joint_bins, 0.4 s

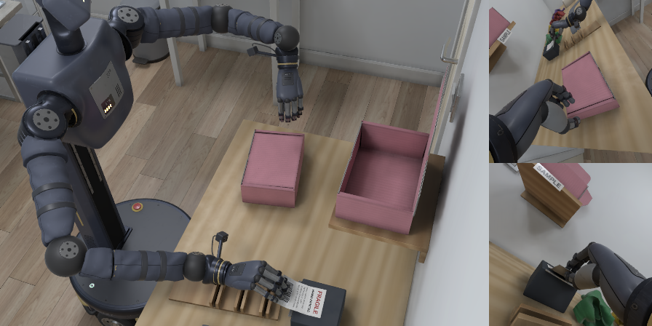R joints 57 53 -86 81 -57 -42 135, 722 -329 100, 85 0 -53, 53 0 85, 0, tips 15 43 123, 21 53 125, 4 55 124, -13 50 121, -28 52 109. L joints 65 48 -55 89 95 -75 -39, 566 209 152, 0 0 -100, -32 95 0, 30, tips 15 -25 125, 21 -70 126, 4 -70 125, -13 -70 122, -27 -72 109. Torso joints 663. Base. Camera 931 -977 1313, -26 62 -74, 94 33 -6

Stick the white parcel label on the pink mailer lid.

142 160 126 188 166 118 87 0 128 129 128 128 127 128 128 127 128 129 128 128 128 128 128 129 128 128 127 128 127 128 79 128 128 128 128 128 128 128 128 128 128 128 128 128 128 128 127 128 128 128
